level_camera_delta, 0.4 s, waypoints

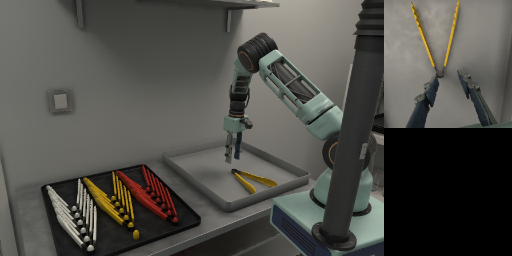R 193 516 1202, -1 100 0, -70 -1 -71, 50. Base. Camera 614, 1 31 95, 100 -3 0

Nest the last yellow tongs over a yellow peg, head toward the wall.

R517519527501525500500 B500500500
